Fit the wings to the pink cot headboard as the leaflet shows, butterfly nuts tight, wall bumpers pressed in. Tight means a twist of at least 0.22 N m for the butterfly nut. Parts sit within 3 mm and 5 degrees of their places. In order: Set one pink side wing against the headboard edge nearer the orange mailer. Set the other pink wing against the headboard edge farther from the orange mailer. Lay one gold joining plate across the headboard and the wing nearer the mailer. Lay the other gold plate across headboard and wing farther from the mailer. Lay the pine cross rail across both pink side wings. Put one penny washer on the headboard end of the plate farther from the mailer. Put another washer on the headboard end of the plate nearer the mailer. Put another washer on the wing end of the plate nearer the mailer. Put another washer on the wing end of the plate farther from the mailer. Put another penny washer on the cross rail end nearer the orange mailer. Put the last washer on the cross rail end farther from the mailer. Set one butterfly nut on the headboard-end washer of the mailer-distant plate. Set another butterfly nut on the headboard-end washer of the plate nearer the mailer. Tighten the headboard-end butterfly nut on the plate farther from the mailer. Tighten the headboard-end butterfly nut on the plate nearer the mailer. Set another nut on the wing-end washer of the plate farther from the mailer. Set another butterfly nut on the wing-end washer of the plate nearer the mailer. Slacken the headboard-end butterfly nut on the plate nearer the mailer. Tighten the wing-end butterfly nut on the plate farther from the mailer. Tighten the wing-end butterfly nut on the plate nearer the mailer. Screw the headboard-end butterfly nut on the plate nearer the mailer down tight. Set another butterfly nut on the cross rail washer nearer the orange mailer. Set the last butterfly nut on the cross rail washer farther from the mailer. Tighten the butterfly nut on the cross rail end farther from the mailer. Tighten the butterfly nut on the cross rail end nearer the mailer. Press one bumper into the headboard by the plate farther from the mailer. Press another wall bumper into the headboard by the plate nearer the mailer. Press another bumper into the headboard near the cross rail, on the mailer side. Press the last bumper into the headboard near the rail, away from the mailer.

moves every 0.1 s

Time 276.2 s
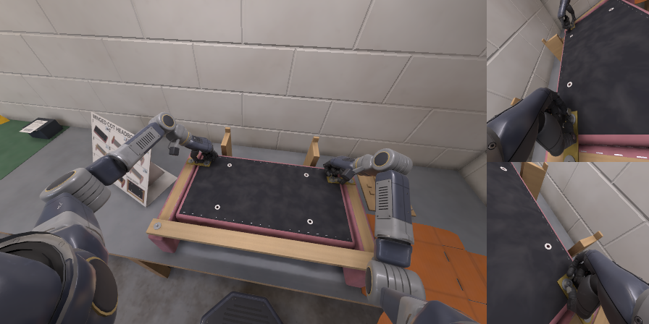C548 R589643357499600499464500593006t504532606i519562608m506543574r490540566l479539559e584620265 L462643380500600500403500474007t517468606i518437608m506456574r490460566l479461560e409587306

R504500500501490499500t526502496i495503499 L500499499500485500500t500503500i500498500
R504500500501487499500i495503500 L500499498500482500500t500503501
R504500500500486500500i495503500 L500499497500482500500t500503501i500497500
R503499501500486500500t522502495 L500499498500483500500
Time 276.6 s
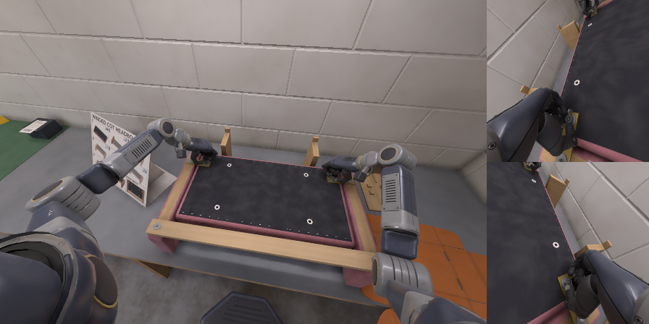C548 R589644357499600499443500582006t508532606i518564607m506543574r490540566l479539559e587617268 L462643380500600500412500452011t517471606i518435608m506456574r490460566l479461560e404589301

R502499501501486500500t521501495i495503500 L500500498500483500500t500502500i499497500
R501499500501485500500t521500496i495503501 L501499498500482500500
R500498500500484500500t519499496i494504501 L500497498500482500500t500503500i499498500e493495496
R500497500500484500500t518499496 L499493498500484500500t500502500
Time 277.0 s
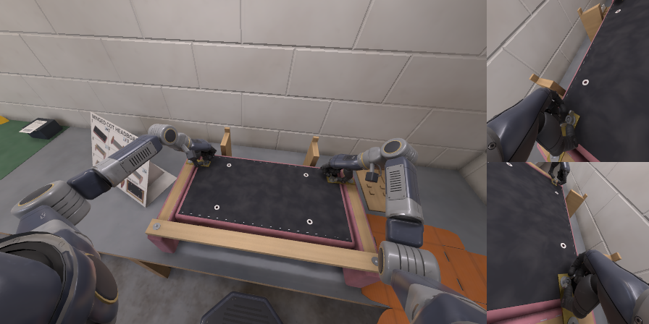C549 R589644357499600499421500561008t515531605i518564606m506543574r490540566l479539559e590612273 L461642379500600500430500428015t517474606i517432608m506456574r490460566l479461560e400588297

R499497499501484500500t517498496i494506502 L500489498500486500500t500502500i500498500
R498497499501483500500t515498497i494507502 L499483499500486500500i500499500
R497497498500483500500t512497498i493506502 L497479500500485500500
R496497496499482500500i496501500 L496481500500484500500
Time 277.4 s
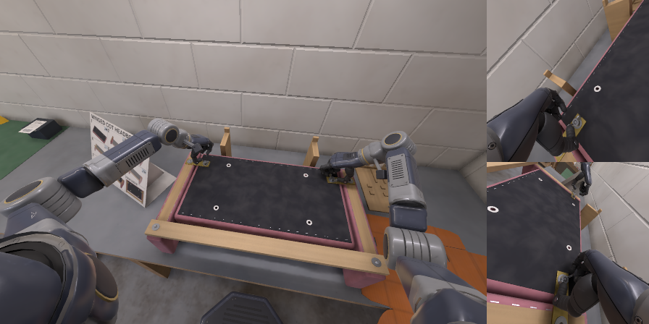C549 R589643358499600500407499538016t526527603i516572609m506543574r490540566l479539559e592605278 L461635379500600500448500415017t517476606i517431608m506456574r490460566l479461560e397584296

R496495495499483500500t504497500i500499499 L495484500500483500500t500499500e499490504
R497490496500485500500t501497500i500497498 L495486501500483500500e500490505
R498484497500490500500t499497501 L496487502500482500500i500501500e502492506
R500481496500501499500t492499503i500499500 L496487503500482500500e504494507
